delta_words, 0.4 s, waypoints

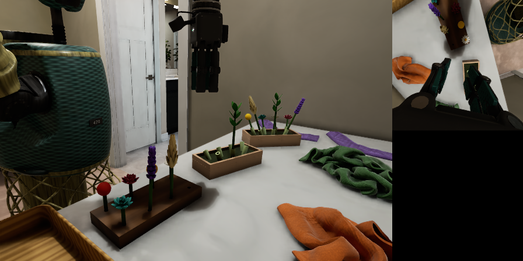R 21 53 568, 1 100 -2, -21 2 98, 41. Camera 334, 1 29 96, 100 -2 0

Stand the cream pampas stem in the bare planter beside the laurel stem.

R left 62 down 39 near 82 ccw 6
